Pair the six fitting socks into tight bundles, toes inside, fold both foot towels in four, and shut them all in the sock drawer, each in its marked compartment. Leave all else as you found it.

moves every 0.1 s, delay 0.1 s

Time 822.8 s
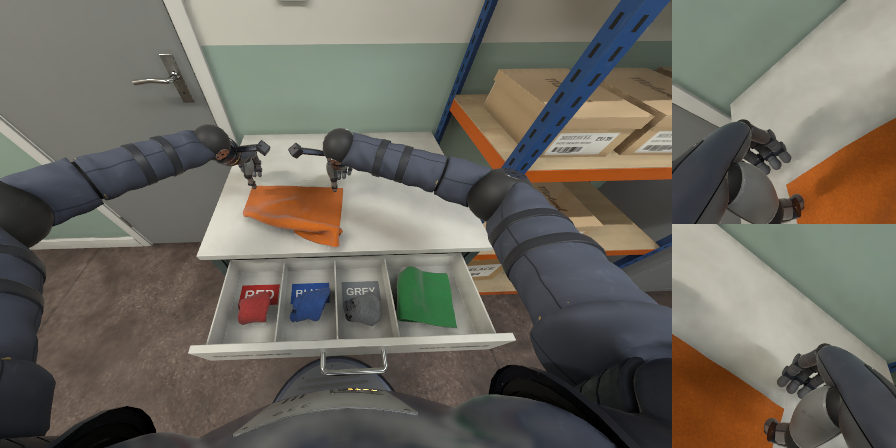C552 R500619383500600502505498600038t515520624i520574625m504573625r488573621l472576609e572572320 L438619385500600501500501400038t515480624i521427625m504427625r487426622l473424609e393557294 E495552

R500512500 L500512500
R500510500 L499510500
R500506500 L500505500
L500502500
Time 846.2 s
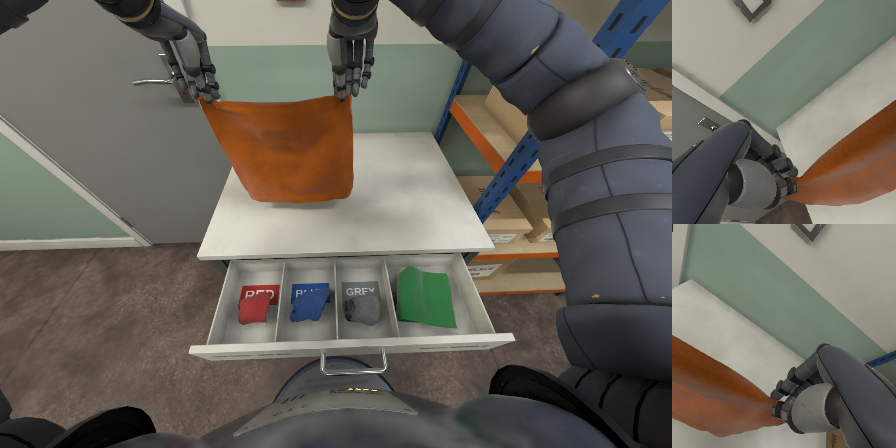C552 R503546364500600503500497600000t514539625i521554627m501551625r488547622l472549609e575533320 L442546362500600503501503400000t514461625i522447626m502450625r487453622l472451609e387525283 E495552

hold
R503500496 L502500496
R505500492e508495497 L504500492
R506500490e511492495 L506500490501501500500
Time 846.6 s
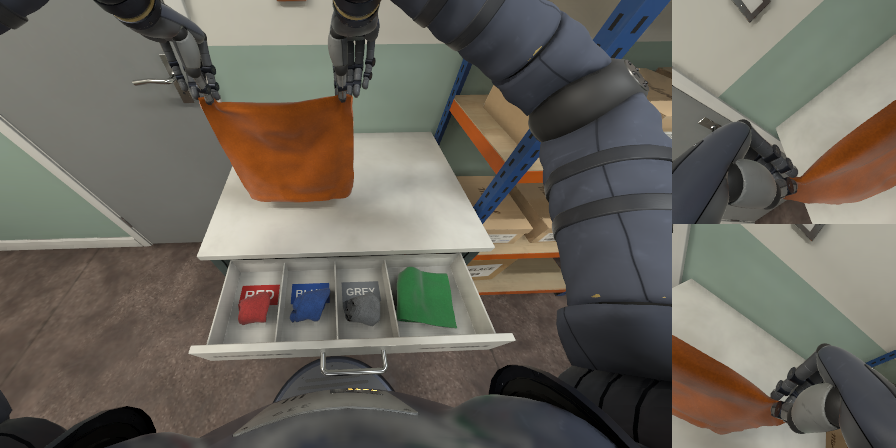C552 R505546363500600503500497600000t514539625i521554627m501551625r488547622l472549609e576532319 L443546360500600503501503400000t514461625i522447626m502450625r487453622l472451609e387525282 E495552

R506500490e510493495 L506501490
R506501491e509495496 L505502491
R506502491e510496496 L505502492
R506502491e511495495 L505502491
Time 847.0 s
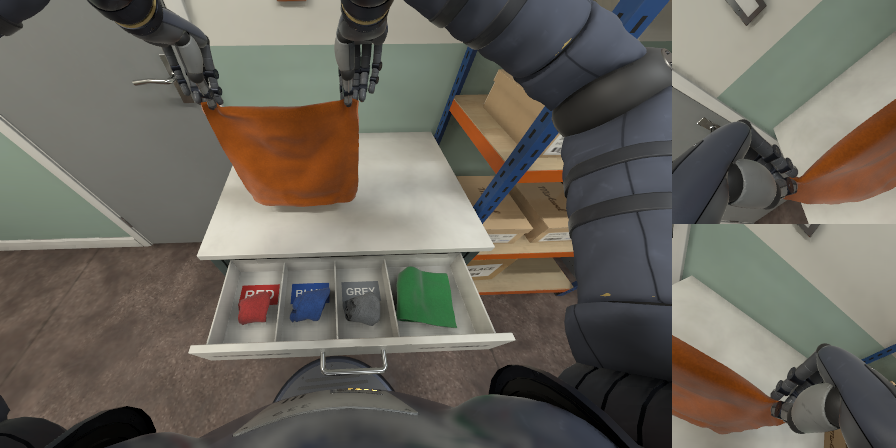C552 R507546359500600503500497600000t514539625i521554627m501551625r488547622l472549609e581529317 L446547356500600504500504400000t514461625i522447626m502450626r487453622l472451609e386525281 E495552

R506503491e510495495 L506503490
R506503490e509498496 L506503490
R507504490 L507504491
R507506490501499499500 L507506491
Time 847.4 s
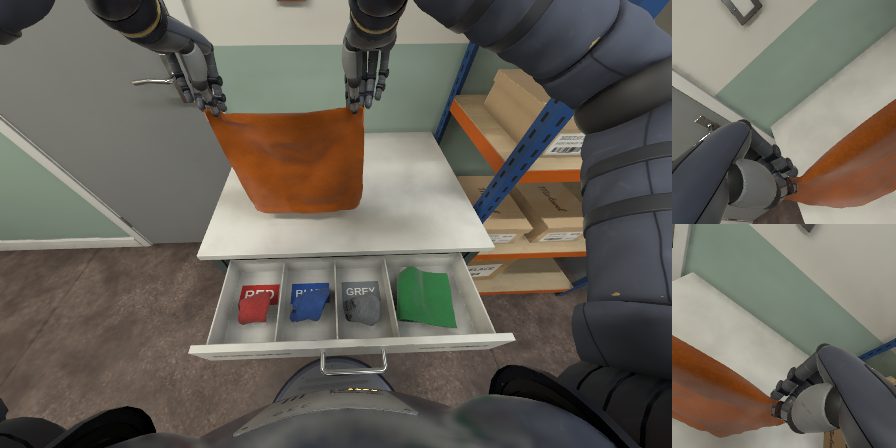C552 R510548355500600503500497600000t514539625i521554627m501551625r488547622l472549609e585528315 L448548352500600504500504400000t514461625i522447626m501450626r487453622l472451609e385525281 E495552

R508507491 L508508491501500500500
R507508492 L507509491
R506509493 L505510493
R504511497501500500500 L503511497501500500500
